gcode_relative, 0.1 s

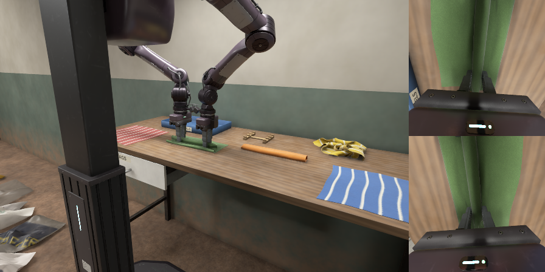R 388 -72 870, 0 0 -100, 100 1 0, 23. L 386 74 869, 0 0 -100, -100 0 0, 23. Base. Camera -459 -627 1202, 80 54 -28, 56 -83 0

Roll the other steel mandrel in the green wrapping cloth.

T1 G91 G1 X-1.3 Y-0.3 Z1.9 A0.0 B0.0 C0.0 S0.0
T2 G91 G1 X-0.7 Y0.6 Z2.0 A0.0 B0.0 C0.0 S0.3
